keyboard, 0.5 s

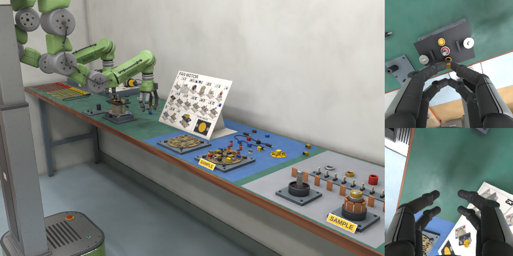R -229 533 2017, 0 100 0, 42 0 91, 33, tips 19 -25 146, 18 25 146, -18 25 147, -18 -25 147. L -456 487 2175, 0 100 1, 29 0 -96, 4, tips 19 9 147, 18 -11 146, -18 -7 146, -18 4 146. Base. Camera 641, 0 30 95, 100 2 0

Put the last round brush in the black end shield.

L> f11 x4
